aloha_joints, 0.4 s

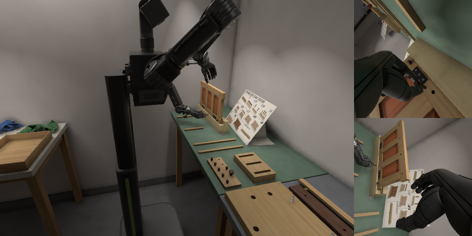R joints 137 19 -113 131 70 -49 69, 394 45 424, 28 -11 -95, 60 79 9, 63, tips 13 2 104, 18 77 105, 3 77 105, -11 77 102, -23 78 90. L joints 53 59 -120 79 -109 -56 84, 499 318 90, 100 0 -3, 1 99 16, 2, tips 14 -29 104, 14 -50 105, 6 -38 53, -9 -36 47, -18 -35 43. Torso joints 926. Base. Camera -36 -939 640, 22 89 -39, 97 -24 0
[0.925, 1.038, -2.087, 1.379, -1.899, -0.974, 1.466, 0.02, 0.014, -0.029, 0.104, 0.014, -0.050, 0.105, 0.006, -0.038, 0.053, -0.009, -0.036, 0.047, -0.018, -0.035, 0.043, 2.392, 0.334, -1.980, 2.283, 1.217, -0.851, 1.198, 0.78, 0.013, 0.002, 0.104, 0.018, 0.077, 0.105, 0.003, 0.077, 0.105, -0.011, 0.077, 0.102, -0.023, 0.078, 0.090, 0.926, 0.000, 0.000, 0.000]

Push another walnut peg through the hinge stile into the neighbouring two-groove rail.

[0.933, 0.979, -2.105, 1.271, -1.898, -1.011, 1.498, 0.01, 0.015, -0.040, 0.100, 0.015, -0.039, 0.101, 0.006, -0.038, 0.053, -0.009, -0.036, 0.047, -0.018, -0.035, 0.043, 2.391, 0.332, -1.980, 2.285, 1.215, -0.853, 1.201, 0.78, 0.013, 0.001, 0.104, 0.018, 0.077, 0.105, 0.003, 0.077, 0.105, -0.011, 0.077, 0.102, -0.023, 0.078, 0.090, 0.927, 0.000, 0.000, 0.000]
